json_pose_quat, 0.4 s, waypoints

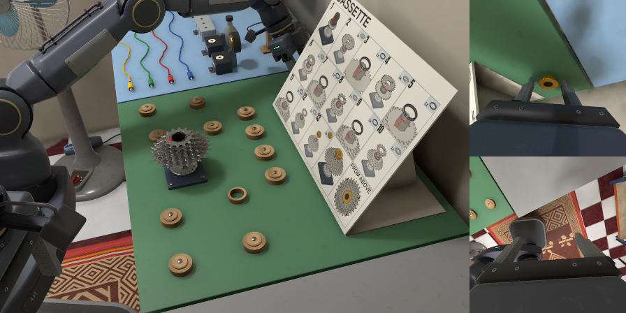R 373 -296 246, 0 0 -100, 0 -100 0, 110. L 657 535 21, 46 -19 -87, 37 93 0, 54. Base. Camera 634 -540 665, -12 76 -64, 99 10 -7
{"right": {"position": [0.373, -0.296, 0.246], "rotation": [0.000, 1.000, 0.000, -0.001], "gripper": 0.110}, "left": {"position": [0.657, 0.535, 0.021], "rotation": [0.253, 0.184, 0.949, -0.050], "gripper": 0.054}, "base": [0.000, 0.000, 0.000]}

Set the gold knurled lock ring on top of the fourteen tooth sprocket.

{"left": {"rotation": [0.253, 0.184, 0.949, -0.049], "gripper": 0.014}}
